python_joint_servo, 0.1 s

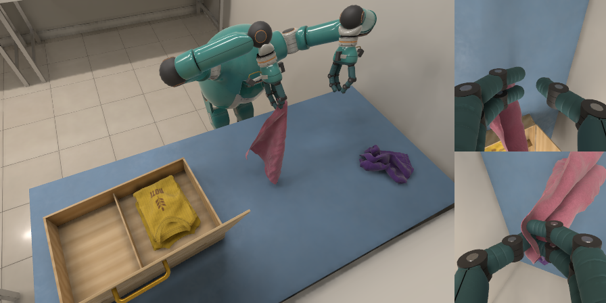R joints 149 79 -73 104 -75 92 70, 502 -172 408, 52 16 -84, -85 18 -49, 0, tips 0 -3 141, 12 4 144, -12 4 144. L joints 144 64 -69 94 -77 97 62, 521 99 394, 43 -14 -89, 89 -6 44, 12, tips 0 15 145, 12 -14 147, -12 -14 147. Torso joints 385. Base. Camera 946 -669 1030, -48 32 -82, 49 87 5
right.servo_j([2.592, 1.383, -1.278, 1.820, -1.301, 1.599, 1.220])
right.gripper.move(0.000)
right.move_thumb(0.000, -0.003, 0.141)
right.move_index(0.012, 0.004, 0.144)
right.move_middle(-0.012, 0.004, 0.144)
left.servo_j([2.517, 1.112, -1.202, 1.648, -1.346, 1.685, 1.075])
left.gripper.move(0.012)
left.move_thumb(0.000, 0.015, 0.145)
left.move_index(0.012, -0.014, 0.147)
left.move_middle(-0.012, -0.014, 0.147)
torso.move(0.385)
base.move(0.000, 0.000, 0.000)

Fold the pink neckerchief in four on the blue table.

right.servo_j([2.598, 1.383, -1.272, 1.815, -1.310, 1.600, 1.216])
right.move_thumb(0.000, 0.016, 0.129)
right.move_index(0.012, -0.012, 0.136)
right.move_middle(-0.012, -0.011, 0.136)
left.servo_j([2.472, 1.138, -1.179, 1.654, -1.307, 1.639, 1.067])
left.gripper.move(0.020)
left.move_thumb(0.000, 0.020, 0.145)
left.move_index(0.012, -0.019, 0.147)
left.move_middle(-0.012, -0.019, 0.147)
